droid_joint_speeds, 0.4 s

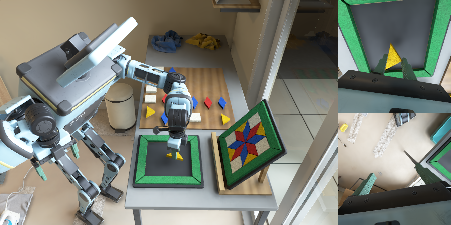R joints 149 72 -77 129 -58 112 -103, 332 -317 251, 0 0 -100, 20 98 0, 110. L joints 111 17 -72 84 78 -103 77, 556 67 59, -1 0 -100, -22 98 1, 38. Torso joints 329. Base. Camera 927 -615 988, -38 64 -67, 86 51 0

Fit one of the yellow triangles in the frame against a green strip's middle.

[0.00, -0.01, 0.00, 0.00, 0.00, 0.00, 0.01, 0.00, 0.05, -0.48, -0.08, -0.48, -0.08, 0.09, 0.64, 0.71, -0.001, 0.000, 0.000, 0.000]
